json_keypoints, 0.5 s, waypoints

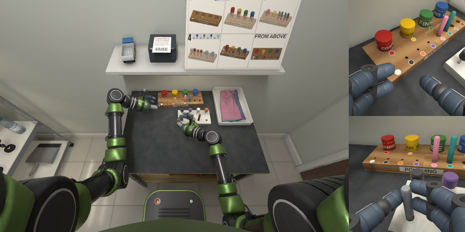R 554 -50 75, 88 29 -37, 31 -95 0, 7, tips 0 -12 145, 12 12 146, -12 11 147. L 629 109 116, 59 -53 -62, -67 -74 0, 29, tips 0 24 145, 12 -22 147, -12 -23 147. Base. Head 0 57. Camera 103 0 787, 54 0 -84, 0 -100 0
{"right": {"points": [448.7, -84.7, 119.8, 550.3, -37.4, 74.8, 558.6, -62.7, 74.8], "thumb": [0.0, -12.4, 144.9], "index": [11.5, 11.6, 146.2], "middle": [-11.5, 11.0, 146.7]}, "left": {"points": [558.2, 172.1, 189.9, 612.1, 90.6, 116.0, 645.0, 127.2, 116.0], "thumb": [0.0, 23.6, 145.4], "index": [11.5, -22.4, 146.7], "middle": [-11.5, -22.9, 146.7]}, "base": [0.0, 0.0, 0.000], "head": [-0.001, 1.000]}

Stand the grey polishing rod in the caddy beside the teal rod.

{"right": {"points": [453.4, -88.2, 173.9, 555.6, -43.2, 128.8, 562.0, -62.2, 128.8], "thumb": [0.0, -4.3, 141.7], "index": [11.5, 5.8, 144.2], "middle": [-11.5, 4.0, 144.2]}, "left": {"points": [558.1, 172.1, 189.9, 611.9, 90.5, 116.1, 645.0, 127.3, 116.0], "thumb": [0.0, 23.9, 145.5], "index": [11.5, -22.7, 146.8], "middle": [-11.5, -22.7, 146.8]}, "base": [-0.1, 0.1, 0.000]}
